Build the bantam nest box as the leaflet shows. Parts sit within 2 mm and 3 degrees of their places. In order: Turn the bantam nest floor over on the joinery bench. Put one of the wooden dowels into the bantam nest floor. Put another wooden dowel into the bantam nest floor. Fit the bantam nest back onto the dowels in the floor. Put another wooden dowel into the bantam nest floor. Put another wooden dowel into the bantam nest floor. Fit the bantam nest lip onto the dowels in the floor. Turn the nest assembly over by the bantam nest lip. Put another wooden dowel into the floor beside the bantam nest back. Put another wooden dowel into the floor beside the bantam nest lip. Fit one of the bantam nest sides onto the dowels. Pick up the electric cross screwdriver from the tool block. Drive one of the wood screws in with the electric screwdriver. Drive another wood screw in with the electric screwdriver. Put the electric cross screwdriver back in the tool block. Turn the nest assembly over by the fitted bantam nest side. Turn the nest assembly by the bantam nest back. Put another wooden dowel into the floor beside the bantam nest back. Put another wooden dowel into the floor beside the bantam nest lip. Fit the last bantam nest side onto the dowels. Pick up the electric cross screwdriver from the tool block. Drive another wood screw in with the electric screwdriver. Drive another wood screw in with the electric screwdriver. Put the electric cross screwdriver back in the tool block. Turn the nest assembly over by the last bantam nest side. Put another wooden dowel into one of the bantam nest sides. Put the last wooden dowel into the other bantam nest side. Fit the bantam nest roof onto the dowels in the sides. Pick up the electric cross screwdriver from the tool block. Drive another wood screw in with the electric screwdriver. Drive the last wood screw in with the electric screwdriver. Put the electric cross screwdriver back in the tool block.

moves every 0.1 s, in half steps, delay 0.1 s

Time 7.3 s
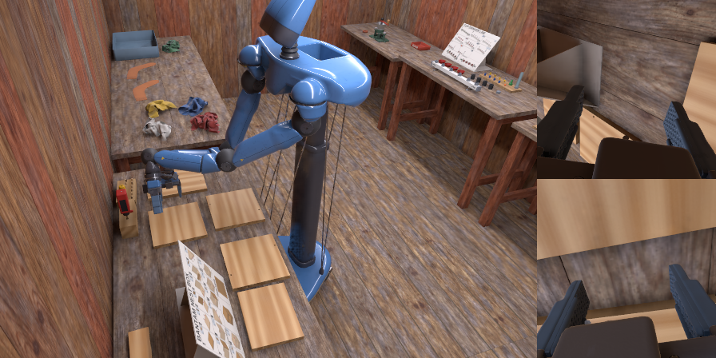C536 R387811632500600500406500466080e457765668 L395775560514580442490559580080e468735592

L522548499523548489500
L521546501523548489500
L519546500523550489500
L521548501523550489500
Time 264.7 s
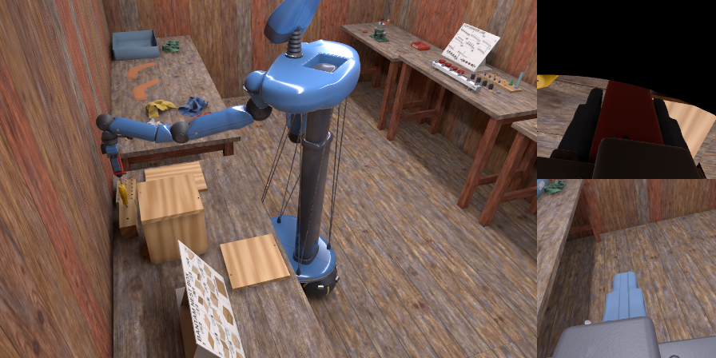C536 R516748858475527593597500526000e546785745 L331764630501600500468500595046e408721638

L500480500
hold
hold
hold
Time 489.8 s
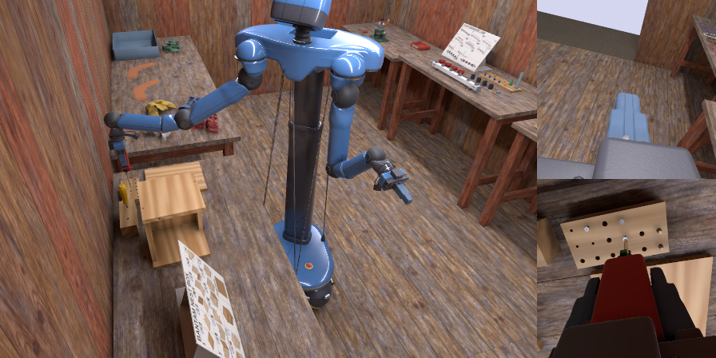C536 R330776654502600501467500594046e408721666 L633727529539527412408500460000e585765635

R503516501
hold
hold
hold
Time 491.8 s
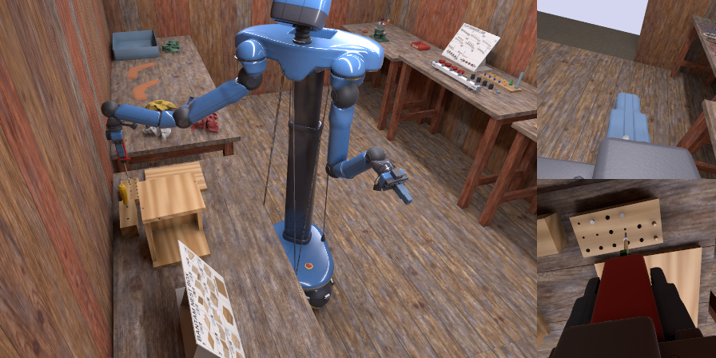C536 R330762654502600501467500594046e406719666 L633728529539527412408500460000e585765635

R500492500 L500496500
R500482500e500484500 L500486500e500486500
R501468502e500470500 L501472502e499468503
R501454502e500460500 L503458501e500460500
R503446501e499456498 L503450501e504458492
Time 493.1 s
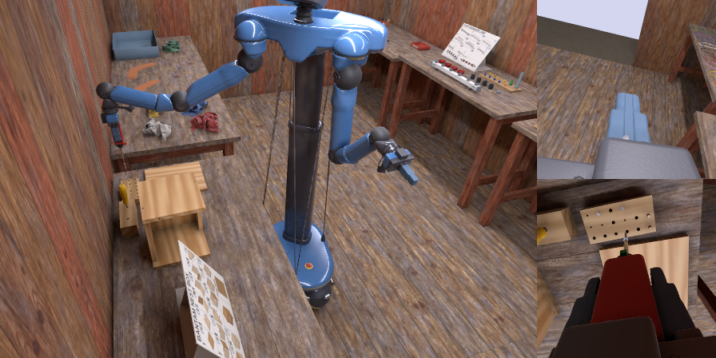C536 R329737654501600501467500594046e406695666 L633703529539527412408500460000e586741634

R501476502e503468501 L501478502e493466512
R500490500
L500500500
hold
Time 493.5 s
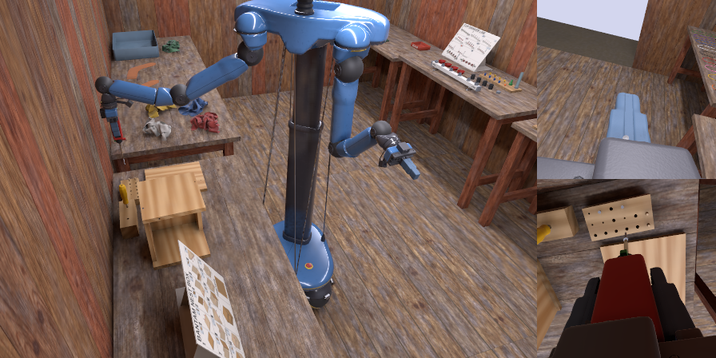C536 R330734654502600501467500594046e406691666 L633700530539527412408500460000e585737636

hold
hold
B498500498
B493501489
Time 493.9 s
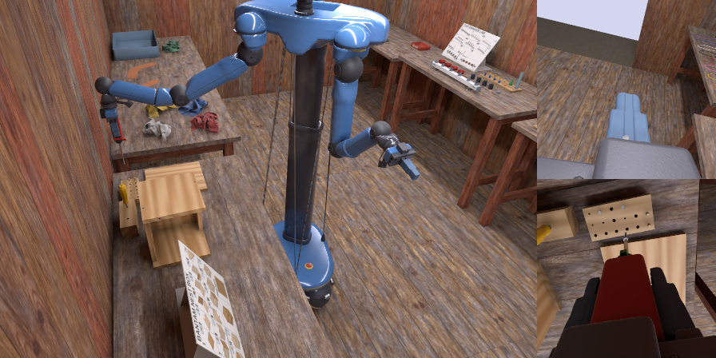C536 R329734654502600501467500594046e406691667 L633700529539527412408500460000e585737636

B484502474
B475503458
B467503446
B461504438
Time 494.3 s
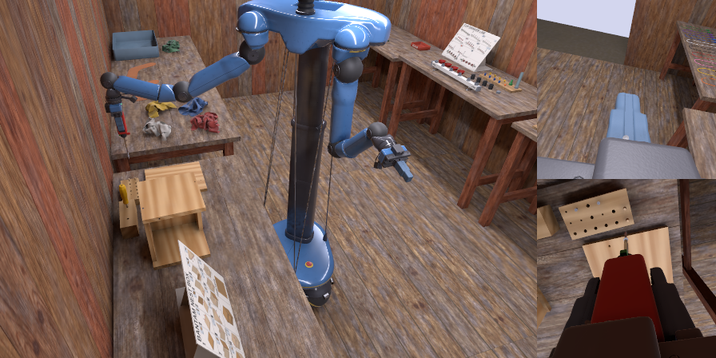C536 R332734680502600501476499597046e411691691 L622700527530527409405501469000e585737640

B459505433
B459505433
B462505436
B467504445
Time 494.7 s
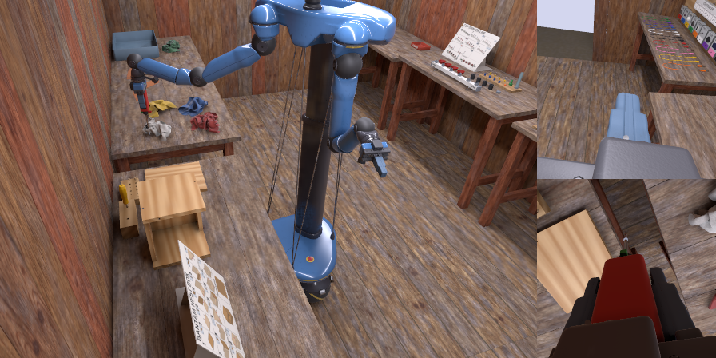C536 R347734741502600500497500600046e426691734 L600699532511526404401500489000e586737647

B474504455
B482502469
B492501485
hold
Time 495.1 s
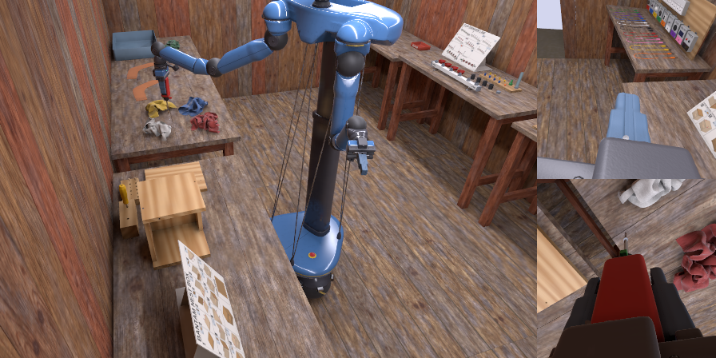C536 R362733772501600500508500600046e436691751 L588699534499526404400500501000e587737650

hold
hold
hold
hold
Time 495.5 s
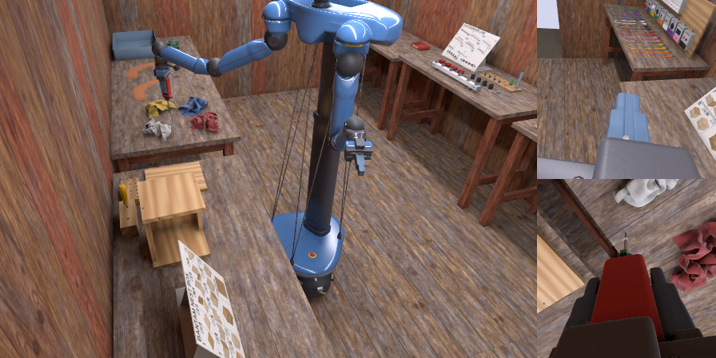C536 R361734771502600500509500600046e436691752 L586700533499527404400500501000e587737650

hold
hold
hold
hold
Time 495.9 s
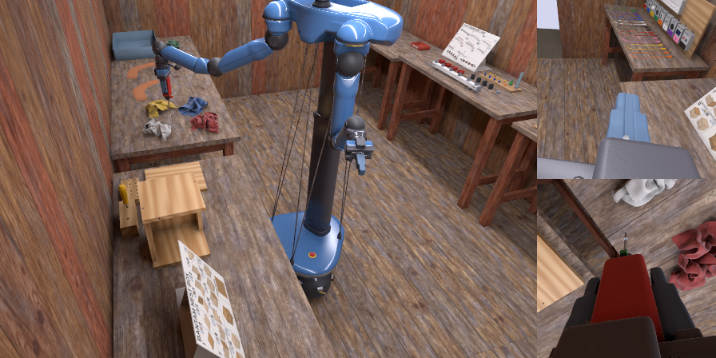C536 R362733773502600500509500600046e436691752 L587699534499527404400500501000e587737650

R497496475499498497500
R496494453
R496492439499496497500
R496492427498496496500
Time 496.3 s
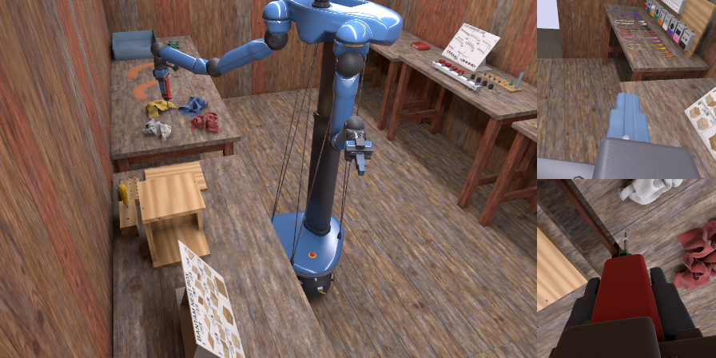C536 R361733766503600500508500600046e435691748 L586700534499527404400500501000e587737650

R495492410496496495500
R494492395496494495500
R493490385498492496500
R494488376498492496500
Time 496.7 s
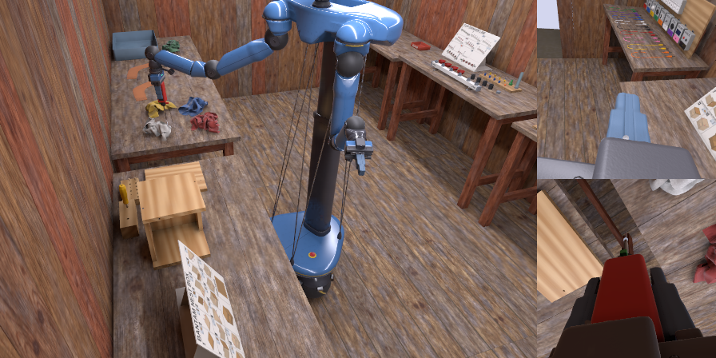C536 R359732745507600498503502600046e433690737 L587700534499527404400500501000e587737650

R499488375498494496500
R504486376498494496500
R508482376497492498500
R511480375498492499500
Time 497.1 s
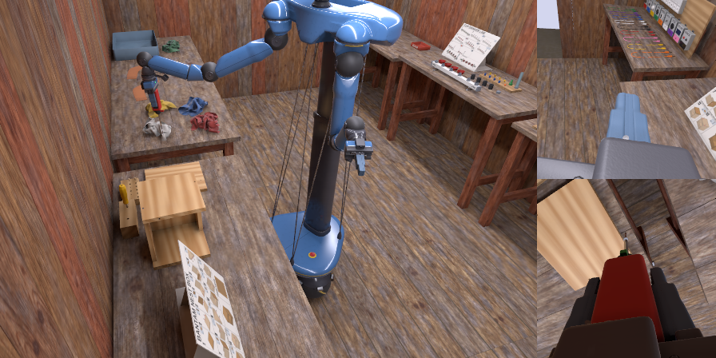C536 R359730717510599497498504600046e432687723 L587700534499527404400500501000e587737650

R515480377498492499500
R519478378498492499500
R525476379498494499500
R530476380498494499500
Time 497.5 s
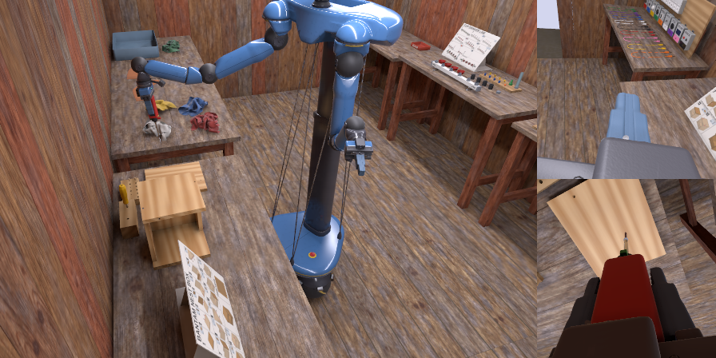C536 R362727693511599497492504600046e432684713 L587700534499527404400500501000e587737650

R533474382498492499500
R536470384497492501500
R542470387499494502500
R546468387499494502500
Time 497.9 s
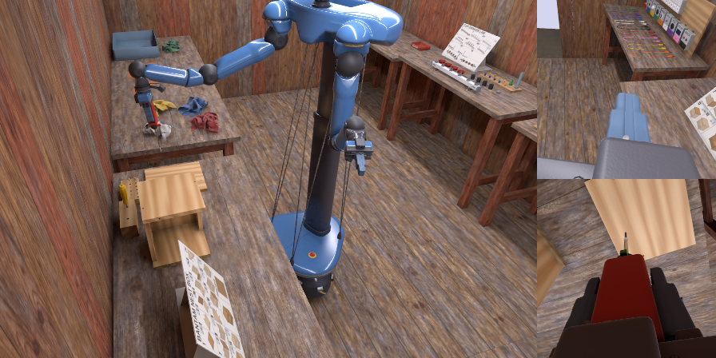C536 R370721663511599496486505599046e436678695 L587700534499527404400500501000e587737650

R551464391499492502500
R554462393499492502500
R558462395499492502500
R563462398499492502500
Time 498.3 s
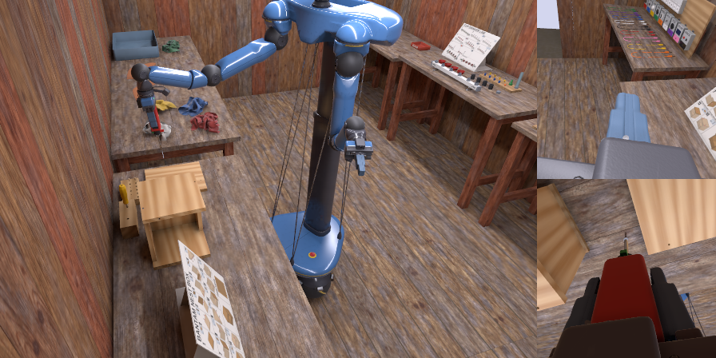C536 R382714638510599497481505598046e441673682 L587700534499527404400500501000e587737650

R568462401501494503500
R570466405501494503500
R577470409501492503500
R582472412500492504500
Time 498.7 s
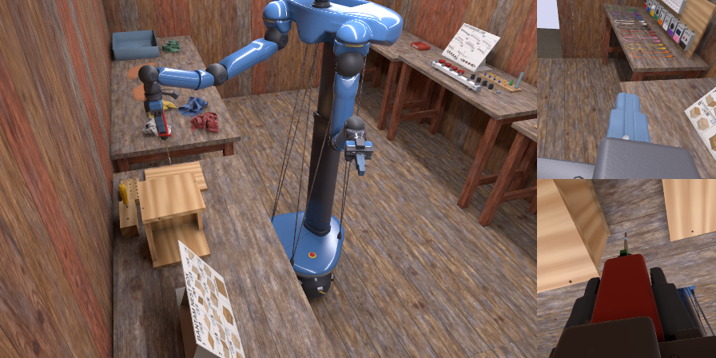C536 R397706616508600498475504597046e450667669 L587700534499527404400500501000e587737650

R584480420501492506500
R582486428502492504500
R574492440502494504500
R564496450501496503500
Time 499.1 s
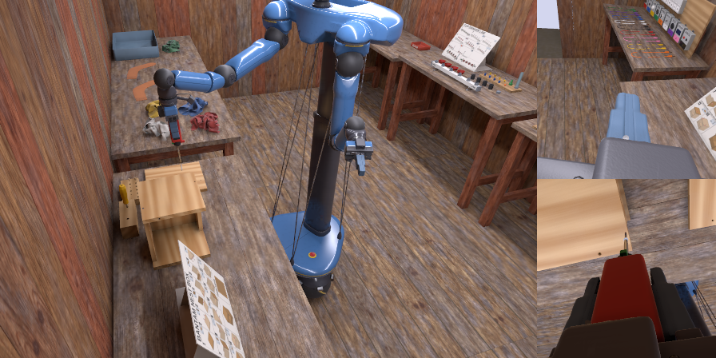C536 R415703598505600500469502595046e460665660 L587700534499527404400500501000e587737650

R548500464501496503500
R534500476501496503500
R528500482
R527500484499498502500
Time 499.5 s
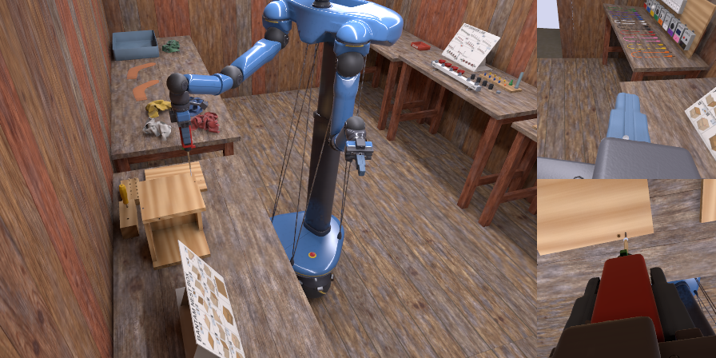C536 R425704591502600501467500594046e466664656 L587700534499527404400500501000e587737650

R518500490
R506498499502500501500
hold
hold
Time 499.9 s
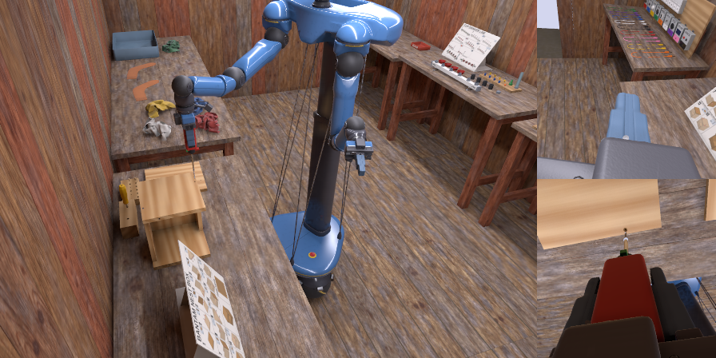C536 R428704589501600501466499594046e467664655 L587700534499527404400500501000e587737650

hold
hold
R501498503
R500498504
hold
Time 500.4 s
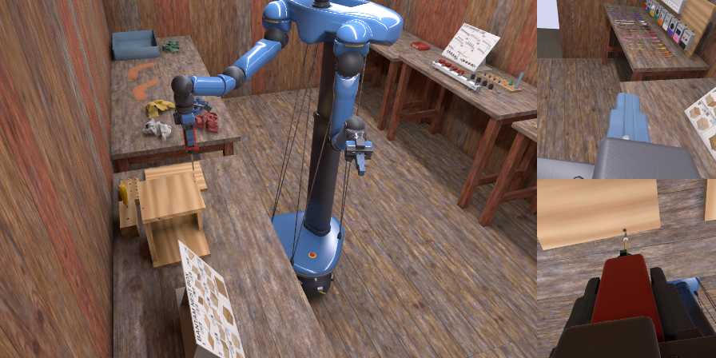C536 R428704589502600501466500594046e467665655 L587700534499527404400500501000e587737650

hold
hold
R501498498
R499500497
R501504498498500499500
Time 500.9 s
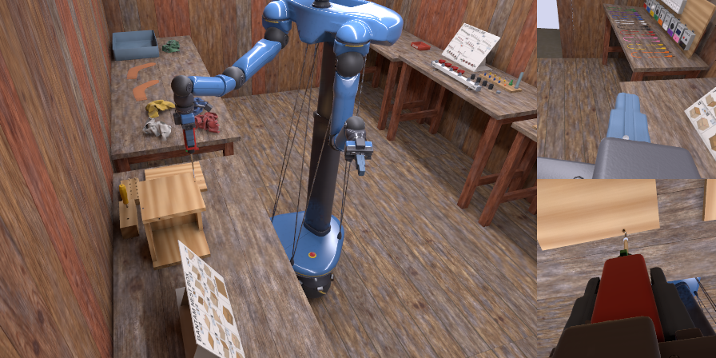C536 R428704589502600501466499594046e467664655 L587700534499527404400500501000e587737650

R500508500
R499510502
R501508503
R502506501
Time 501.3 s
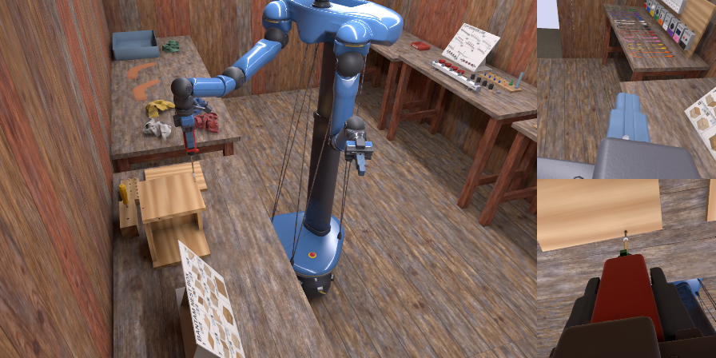C536 R427707589502600500466500594046e467666655 L587700534499527404400500501000e587737650

R502504501
R502504501
R500504500
R500506500
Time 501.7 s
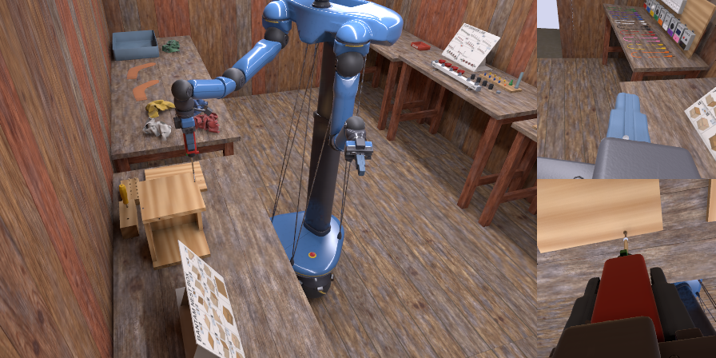C536 R428709589502600500466500594046e467667656 L587700534499527404400500501000e587737650

R502504501
R502502501
hold
hold
